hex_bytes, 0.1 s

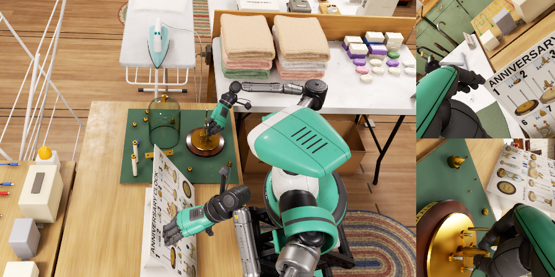R 91 1253 1194, -60 80 -5, 2 -4 -100, 3, tips 15 33 124, 16 56 126, 7 45 65, -10 42 58, -22 41 52. L 21 997 565, 0 100 0, 100 0 5, 96, tips 15 12 123, 21 -106 124, 4 -106 125, -13 -107 122, -28 -104 102. Base. Camera 1336, 5 73 68, 100 -7 0

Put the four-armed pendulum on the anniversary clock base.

800800800800800800F498007F37FF800800800800800800800800800800800800800800800800800800000800800800800800800800800800800800800800800800800800800
